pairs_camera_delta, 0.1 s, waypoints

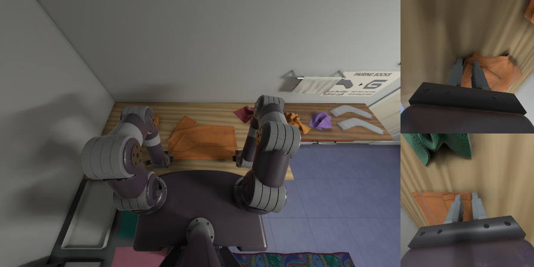R 242 153 868, 8 9 99, 1 100 -9, 24. L -204 156 863, -4 9 100, 0 -100 9, 24. Base. Head 0 60. Camera 1649, 1 -50 -87

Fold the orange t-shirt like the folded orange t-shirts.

R: position x=-1 y=-1 z=-2 rotation rx=-1.5 ry=-0.4 rz=+0.2 | L: position x=+0 y=-2 z=-3 rotation rx=-1.5 ry=+0.1 rz=+0.0
